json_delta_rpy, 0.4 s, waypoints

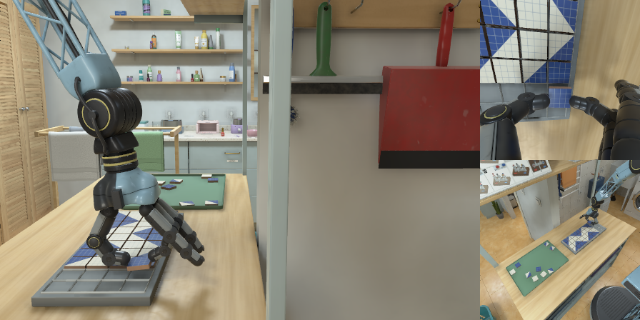R 785 -159 47, 14 2 -99, 98 13 14, 32, tips 0 -29 158, 30 106 171, 0 26 160, -30 110 169. Camera 1041 -839 364, -10 98 -18, 99 10 0

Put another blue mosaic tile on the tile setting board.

{"arm": {"position": {"x": -0.1, "y": -0.2, "z": -5.6}, "rotation": {"roll": -0.1, "pitch": -0.1, "yaw": -0.2}, "grip": 0.11, "thumb": {"thumb_x": 0.0, "thumb_y": 2.3, "thumb_z": -1.0}, "index": {"index_x": 0.0, "index_y": 0.4, "index_z": -0.2}, "middle": {"middle_x": 0.0, "middle_y": -3.5, "middle_z": -1.3}, "ring": {"ring_x": 0.0, "ring_y": 4.6, "ring_z": -3.7}}}
